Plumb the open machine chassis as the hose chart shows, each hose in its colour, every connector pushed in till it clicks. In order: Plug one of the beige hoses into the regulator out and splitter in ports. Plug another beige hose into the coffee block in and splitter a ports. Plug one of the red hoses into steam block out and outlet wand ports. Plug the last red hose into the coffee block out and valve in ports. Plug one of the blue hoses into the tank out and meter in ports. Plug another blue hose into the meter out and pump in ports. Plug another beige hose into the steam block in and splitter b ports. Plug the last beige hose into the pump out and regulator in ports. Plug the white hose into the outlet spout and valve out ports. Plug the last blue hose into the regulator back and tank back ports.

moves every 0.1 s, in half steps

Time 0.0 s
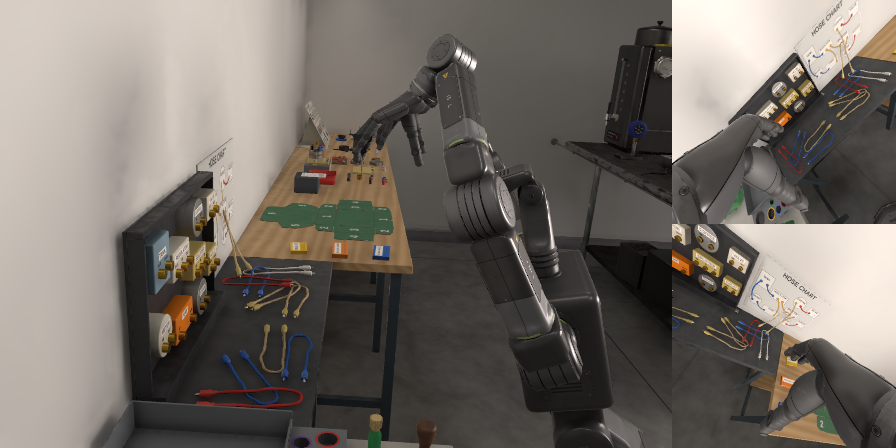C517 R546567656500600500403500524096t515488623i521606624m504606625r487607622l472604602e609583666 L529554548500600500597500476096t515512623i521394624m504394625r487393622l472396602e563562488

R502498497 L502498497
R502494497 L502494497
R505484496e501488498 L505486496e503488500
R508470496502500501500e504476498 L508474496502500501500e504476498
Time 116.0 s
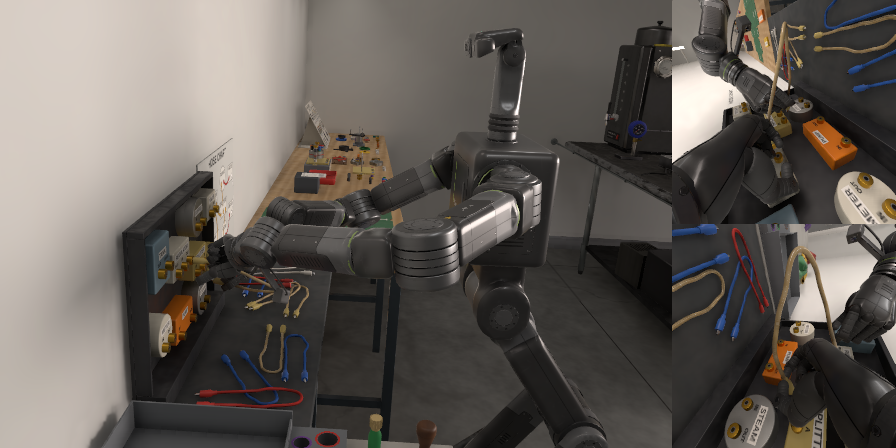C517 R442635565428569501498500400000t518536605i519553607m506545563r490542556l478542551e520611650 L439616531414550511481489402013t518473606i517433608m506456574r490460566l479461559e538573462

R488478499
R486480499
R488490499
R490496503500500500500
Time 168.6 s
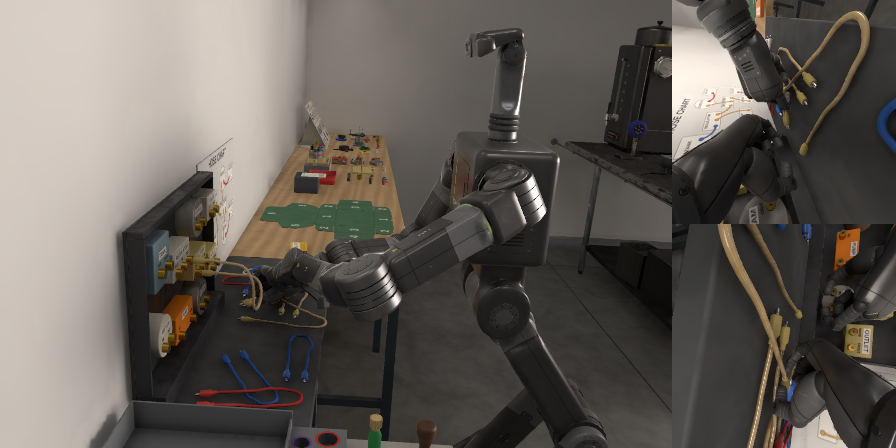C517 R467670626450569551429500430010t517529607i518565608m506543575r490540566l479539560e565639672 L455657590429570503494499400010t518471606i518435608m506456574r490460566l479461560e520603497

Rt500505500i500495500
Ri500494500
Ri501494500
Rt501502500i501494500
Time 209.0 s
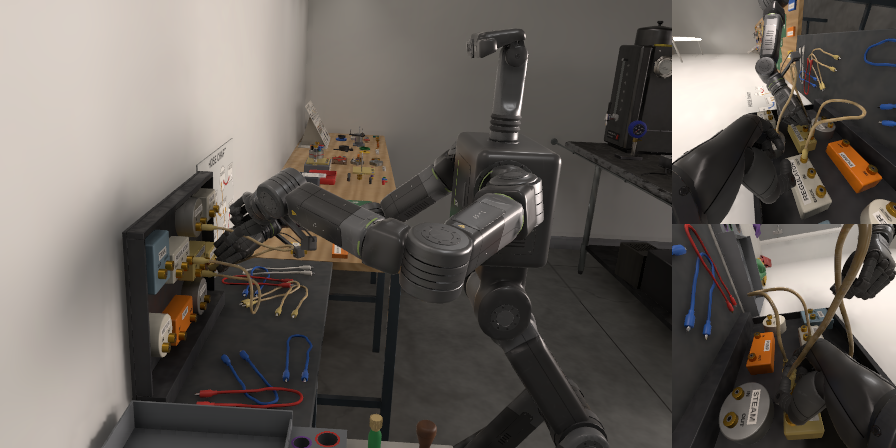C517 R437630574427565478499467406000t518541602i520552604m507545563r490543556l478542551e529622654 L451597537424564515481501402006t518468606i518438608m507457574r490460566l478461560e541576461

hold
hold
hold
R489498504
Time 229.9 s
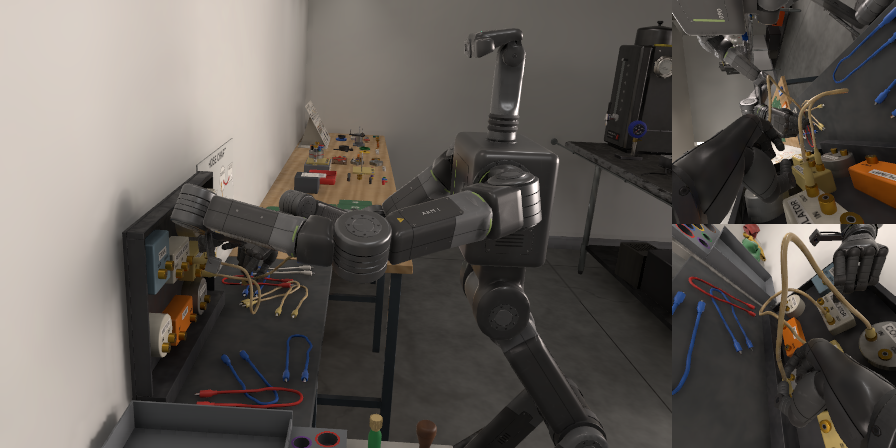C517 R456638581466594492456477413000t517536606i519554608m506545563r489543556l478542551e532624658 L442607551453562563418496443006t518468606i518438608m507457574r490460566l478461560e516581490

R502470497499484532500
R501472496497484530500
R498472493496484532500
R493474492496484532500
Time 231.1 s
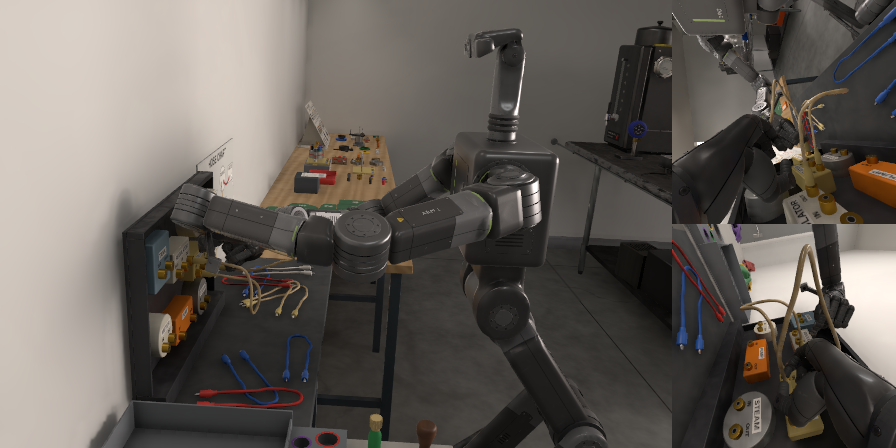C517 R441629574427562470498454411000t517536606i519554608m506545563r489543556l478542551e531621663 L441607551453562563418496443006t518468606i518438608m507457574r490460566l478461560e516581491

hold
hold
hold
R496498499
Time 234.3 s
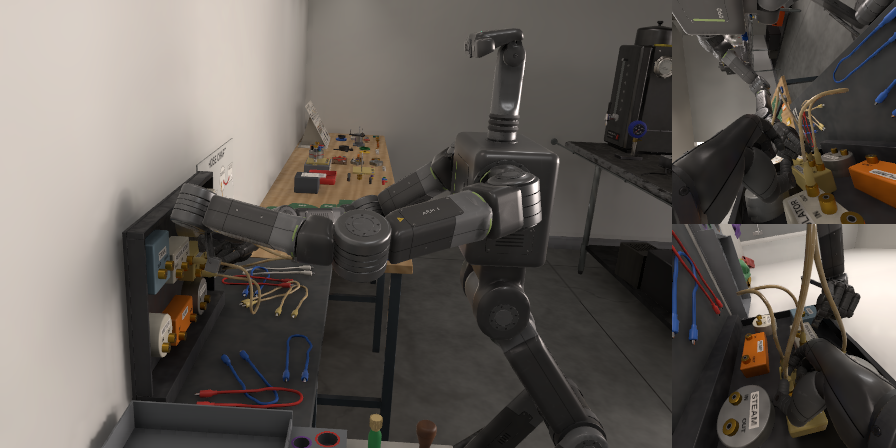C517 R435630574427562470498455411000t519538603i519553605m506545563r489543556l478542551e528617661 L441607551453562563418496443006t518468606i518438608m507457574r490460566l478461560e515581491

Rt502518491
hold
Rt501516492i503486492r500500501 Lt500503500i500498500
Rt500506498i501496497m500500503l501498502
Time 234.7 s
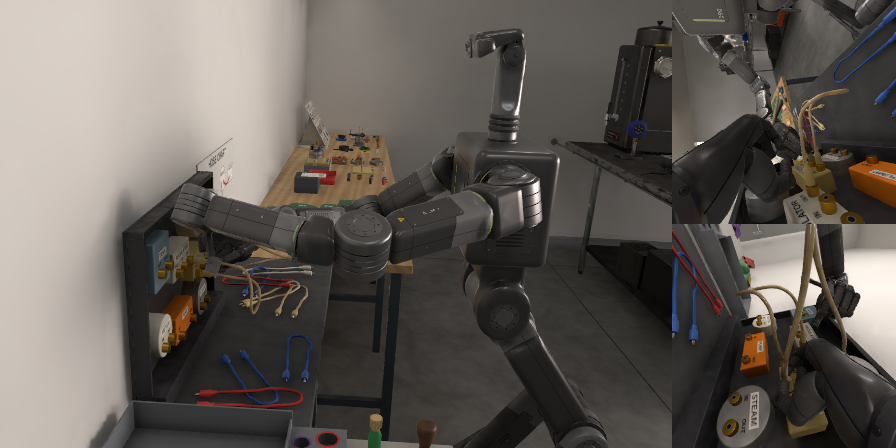C517 R436630574427562470498455411000t519538604i519553606m506545563r489543556l478542551e528617661 L442607551453562563418496443006t518468606i518437608m507457574r490460566l478461560e515581491

Rt499494503i499509501m500497507r500499505l500499505
Rt499490502i498513502m500498510r500498505l500498505
Rt499488503i498513502r500499504
Rt499494501m500501504r500500502l501500502
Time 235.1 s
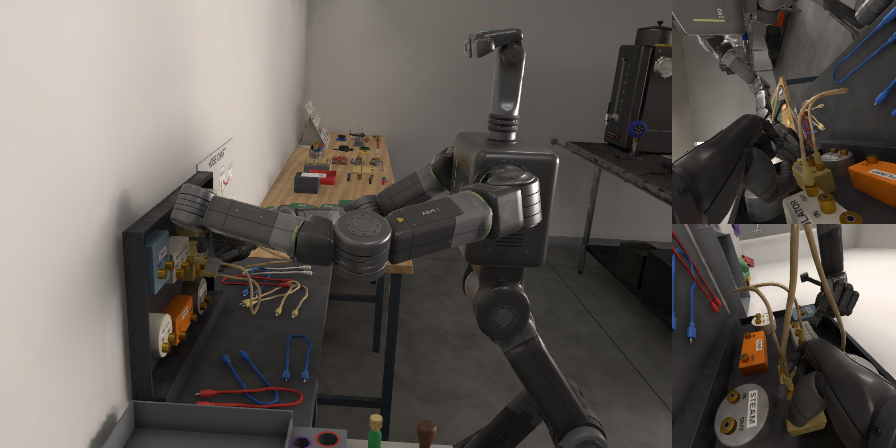C517 R434630574427561471498454411007t518531606i518563607m506543572r490542561l478539556e527617661 L441607551453562563418496443009t518471606i518436608m507457574r490460566l478461560e516581491

Ri500502500r500500502l501500502
Ri500499500r500500502
R511488506r500500502l500500502 L506498502
R523474512501502498500 L509498502
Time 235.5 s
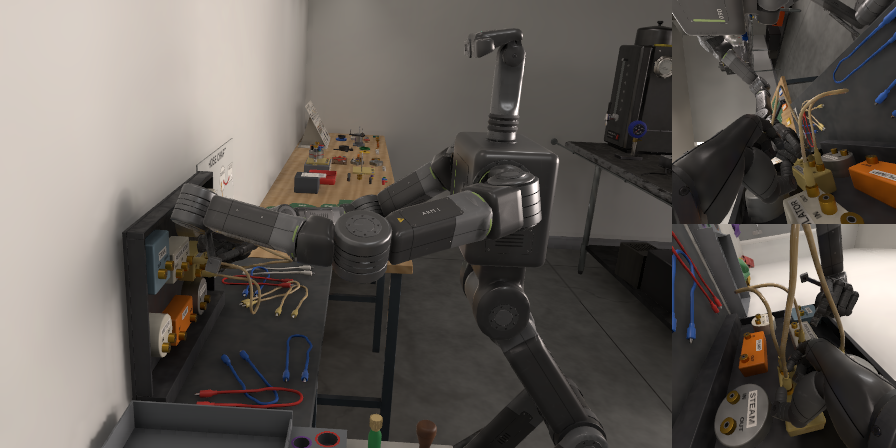C517 R435629574427561470498455411013t517527607i518567608m506544574r490542564l478539558e528617661 L442607551453562563418496443009t518471606i518436608m507457574r490460566l478461560e516581490

R533464527501508496500r500499501 L513498502
R532466544504520491500r500499501l501500501 L514496501500498500500
R529472559504530488500 L514496501498496499500
R525480561504536485500r500499501 L512498501498494499500
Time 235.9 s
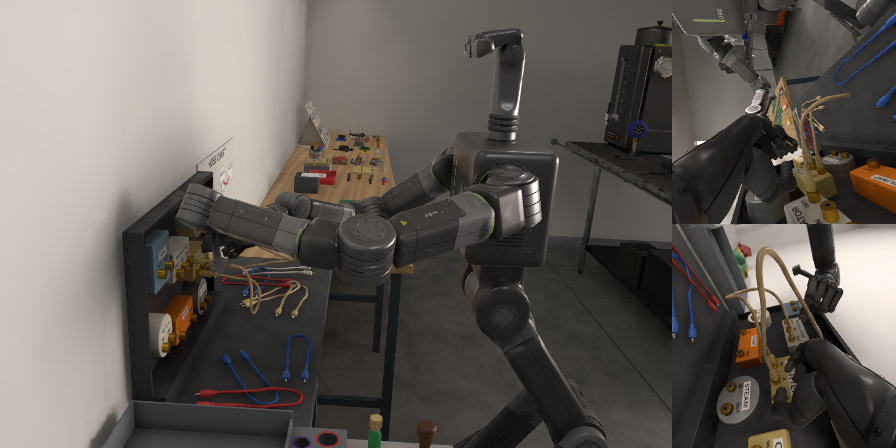C517 R441623582427566481484457411013t517527607i517567608m506544574r490541565l479539560e532620666 L444607551453562562419496442009t518471606i518436608m507457574r490460566l478461560e518582487

R520490557504536485500 L510498503500492500500
R514496552501536486500 L510498503501492498500
R510502550501536486500 L510496500500490497500
R509504549499536484500 L512498501498490499500
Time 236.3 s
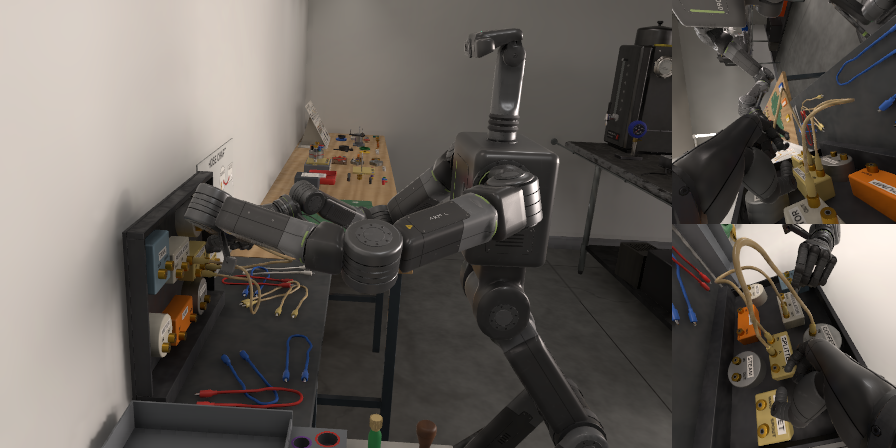C517 R444622593432573497461460417013t517527607i517567608m506544574r490540566l479539560e537626664 L445607551450563560422497438009t518471606i518436608m507457574r490460566l478461560e520583484

R507504548499536484500 L512498501498488499500
R503504547496536485500 L512498501500488500500
R502506544496534485500 L510496503500488500500
R502506541495534486500 L509496502498490499500
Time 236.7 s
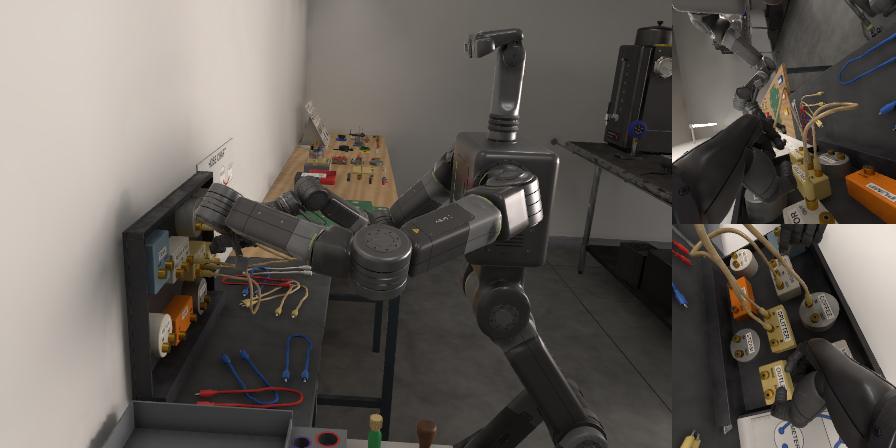C517 R445624605443581514435465433013t517527607i517567608m506544574r490540566l479539560e539629661 L447607551445563554428497431009t518471606i518436608m507457574r490460566l478461560e523584479

R502506541495534486500 L509498502500490497500
R500506540494536488500 L509498502500488497500
R500508540492536487500 L509498502500488500500e513494482
R501508538491534488500 L509498502500488500500
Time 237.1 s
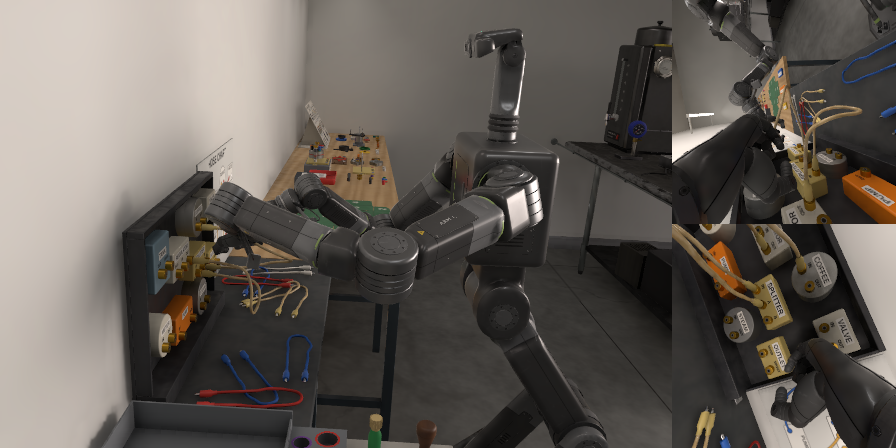C517 R445626613456587522417470453013t517527607i517567608m506544574r490540566l479539560e539630657 L448607550442565549434497425009t518471606i518436608m507457574r490460566l478461560e526584476

R499508539491534488500e490492497 L510498500498488499500
R499508539491534488500e488488503 L510498503500490497500
R499506539490536490500e488492496 L509496502501490498500
R500508537489534492500e492494494 L508498503500490500500
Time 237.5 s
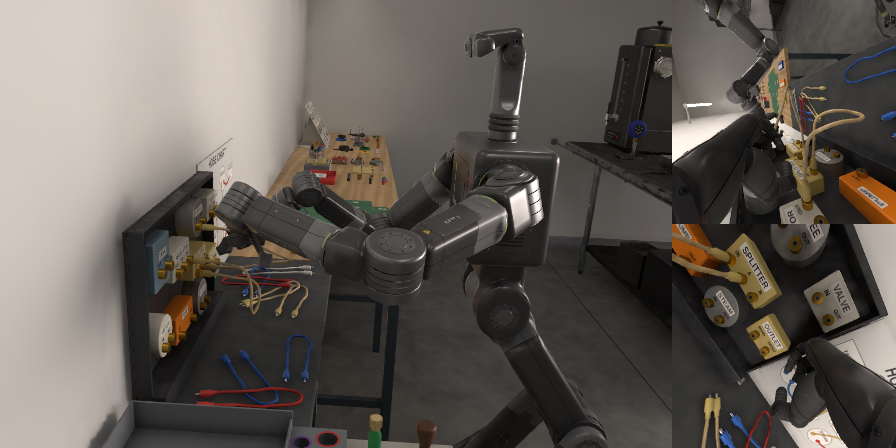C517 R445629621469592526406474477013t517527607i517567608m506544574r490540566l479539560e537629656 L450607550439565545440498420009t518471606i518436608m507457574r490460566l478461560e528583473

R498510536486534492500e490490503 L509498502498488499500
R498506536488534493500e488488506 L509496502498488499500
R500508537488536493500e490494497 L509498502500488497500
R499508539486536495500 L509498502501488498500
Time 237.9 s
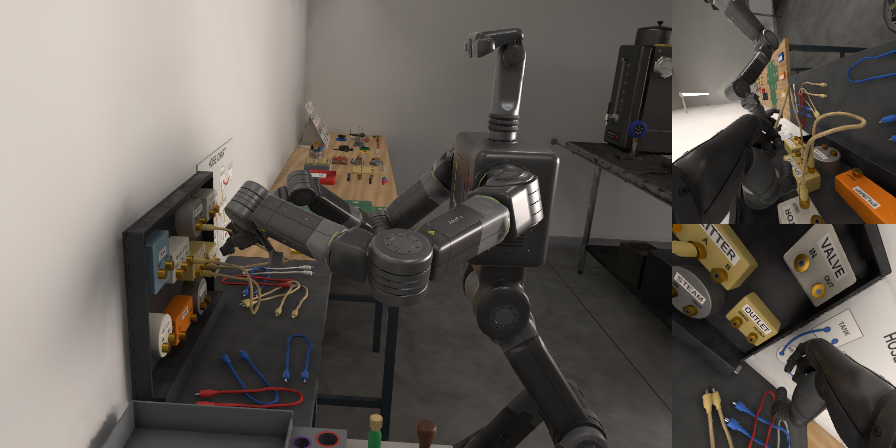C517 R445631628480595523402479503013t517527607i517567608m506544574r490540566l479539560e536627656 L451607550436566539447498415009t518471606i518436608m507457574r490460566l478461560e530582471

R498510536485534496500e495496494 L509496502500488500500
R499510534485534496500e492490504 L509498502498490499500
R500510537487534498500e491488508 L509498502500490497500
R497510538486534499500e493494500 L509498502501488498500
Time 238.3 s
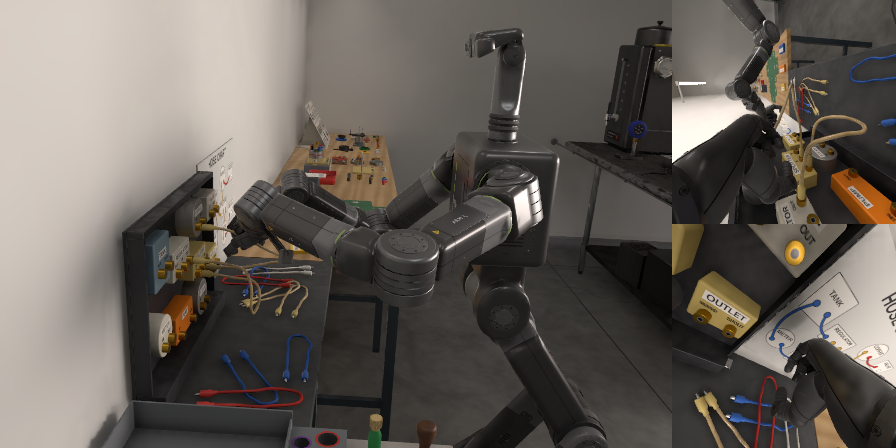C517 R445634635488598517406483529013t517527607i517567608m506544574r490540566l479539560e534626656 L452607550434567534454499411009t518471606i518436608m507457574r490460566l478461560e532581469

R497510538486536499500e496498492 L509496502500488500500
R498510536486536499500e495498496 L510496503498488499500
R498512536486536502500e494492508 L509496502500488497500
R497514538486534502500e496492512 L509498502501490498500
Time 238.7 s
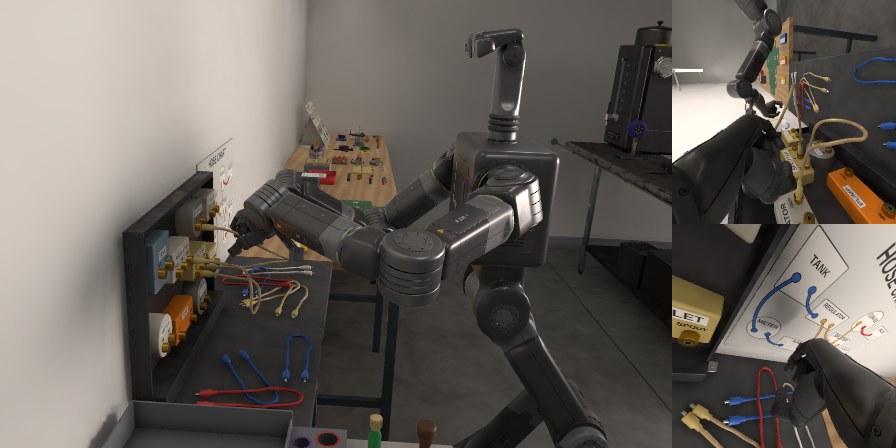C517 R444636642491599509417487554013t517527607i517567608m506544574r490540566l479539560e533625656 L453607549432568528462499408009t518471606i518436608m507457574r490460566l478461560e534580467

R497514538486534505500e498496503 L510498503500490500500
R497516538486536505500 L510498503498488499500
R497518538486534505500 L510498500500488497500
R495518536488534506500 L510496500501488498500
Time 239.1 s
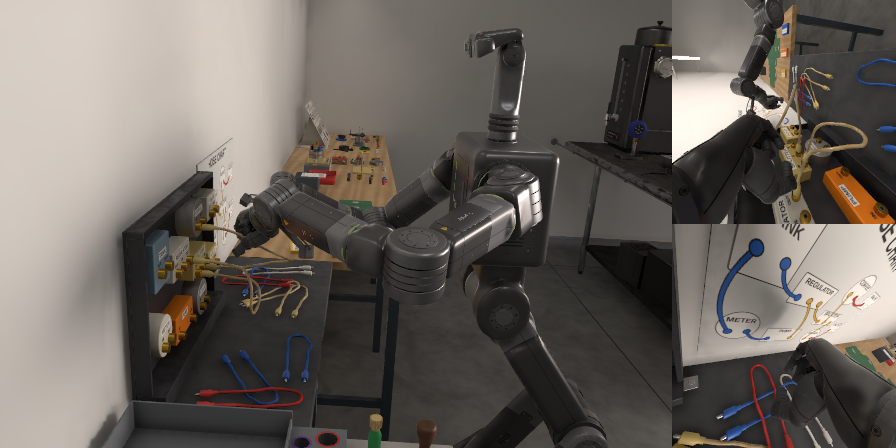C517 R443640649489599502433492574013t517527607i517567608m506544574r490540566l479539560e533625656 L455607549431569522469499405009t518471606i518436608m507457574r490460566l478461560e535579465

R494522538487536508500 L512498501501490498500
R494526535488534509500 L510496503500490500500
R491532536488534509500 L512498501498492499500
R489536532488536509500 L509498502498492499500
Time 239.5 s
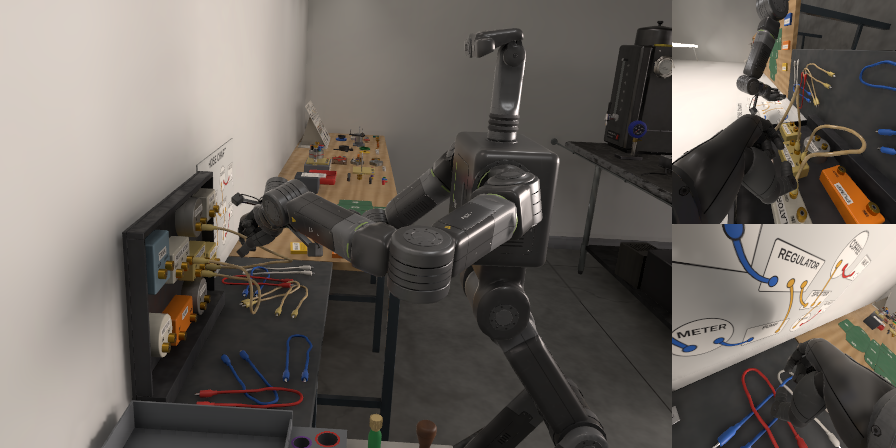C517 R441646656484599496454496589013t517527607i517567608m506544574r490540566l479539560e533626654 L457607549430569517476500403009t518471606i518436608m507457574r490460566l478461560e537578464

R487542528490536510500 L510498503501492498500
R485548526492534511500 L512498501
R487554520494526508500 L514498501500498500500
R492554514496516505500 L514498501
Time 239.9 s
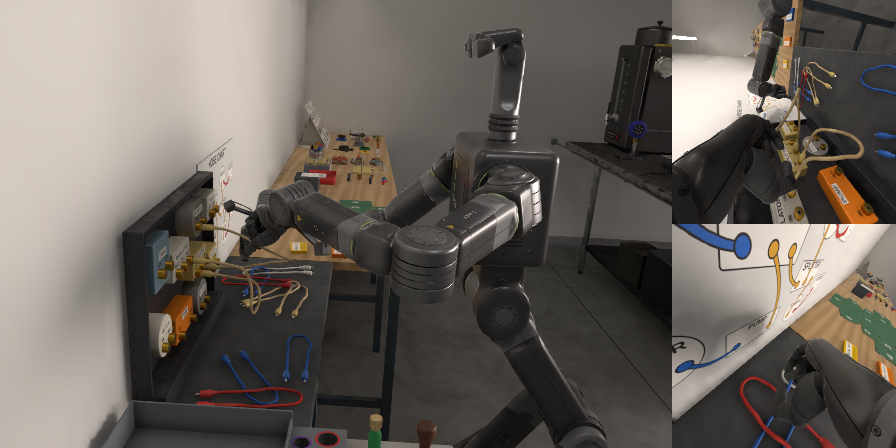C517 R437656662476597495476500597013t517527607i517567608m506544574r490540566l479539560e532626651 L459607549430570515480500402009t518471606i518436608m507457574r490460566l478461560e538577463

R497542510 L512496501
hold
hold
R502498501 L502498501
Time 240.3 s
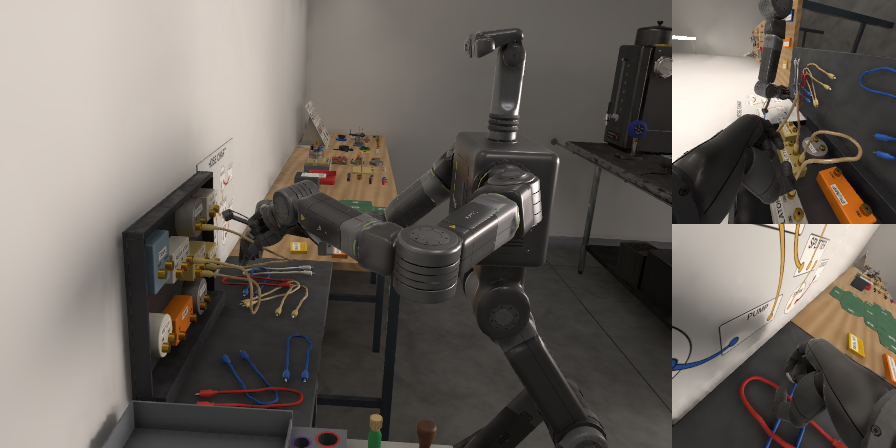C517 R437662663475597495479500598013t517527607i517567608m506544574r490540566l479539560e533626650 L460607549430570515480500402009t518471606i518436608m507457574r490460566l478461560e539577462

hold
R500502500
R494520501499504502500
R490542503499506502500
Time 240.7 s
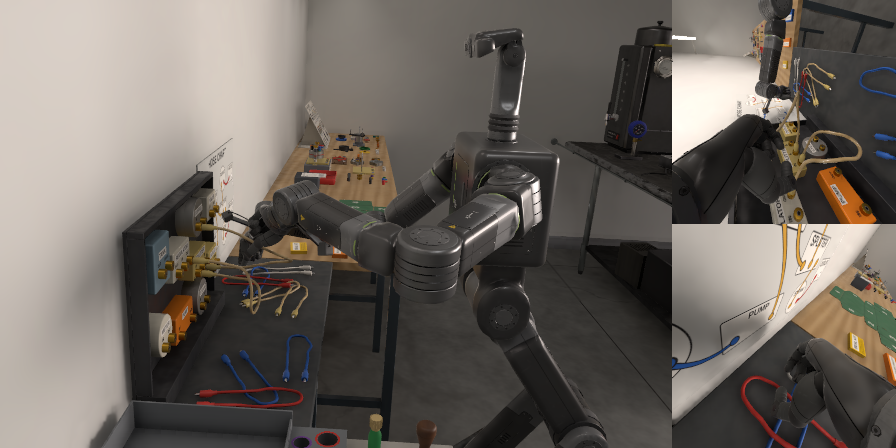C517 R436663663475597495479500598013t517527607i517567608m506544574r490540566l479539560e532626650 L460607549430570515480500402009t518471606i518436608m507457574r490460566l478461560e539577462

R493546502499508502500
R499538502500506500500
R502526501
R503518500
